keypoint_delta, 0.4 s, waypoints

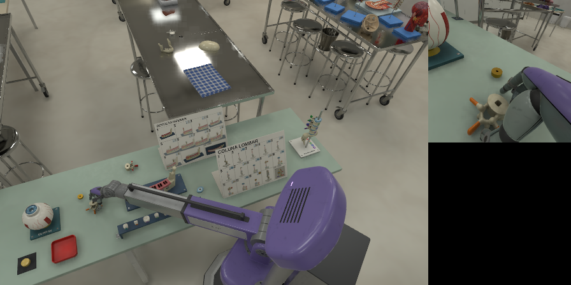R -607 1367 707, -31 90 -31, -70 0 72, 43, tips 15 5 122, 15 90 122, 7 36 87, -9 31 78, -18 32 70. Base. Camera 1390, 2 76 65, 100 -3 0

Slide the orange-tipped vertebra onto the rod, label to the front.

R500500500492500508508500492t500505500i500486501m500500500r500500499l501500501
